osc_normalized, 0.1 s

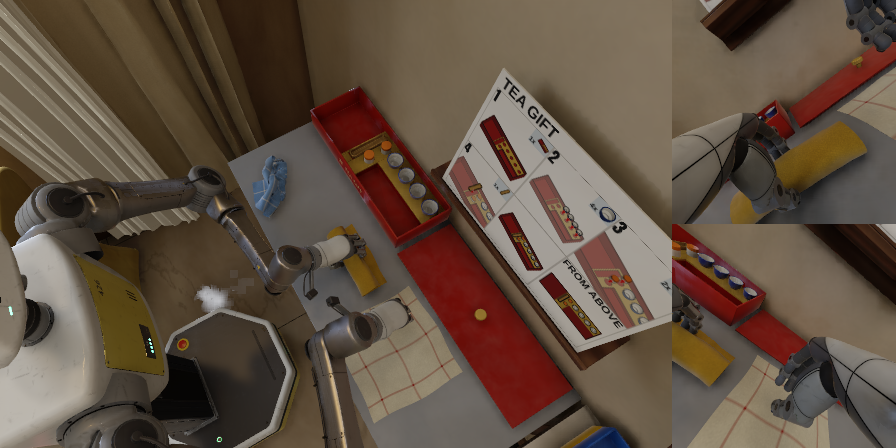R 595 -205 108, 0 0 -100, 100 1 0, 20, tips 16 33 134, 25 69 136, 6 69 135, -12 69 131. L 607 -2 36, 31 0 -95, -95 -1 -31, 48, tips 13 -16 134, 25 -80 136, 7 -80 136, -12 -79 132. Base. Camera 448 -347 1169, 14 37 -92, 88 -48 -6

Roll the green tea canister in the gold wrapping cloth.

[0.000, 0.000, 0.000, 0.000, 0.000, 0.000, 0.61, 0.000, 0.000, 0.000, 0.000, 0.000, 0.000, 0.000, 0.000, 0.000, 0.000, 0.000, 0.000, 0.012, 0.003, 0.000, 0.004, 0.081, -0.001, 0.37, 0.000, 0.000, 0.000, 0.000, 0.000, 0.000, 0.000, 0.000, 0.000, 0.000, 0.000, 0.000, 0.000, 0.000, 0.000]
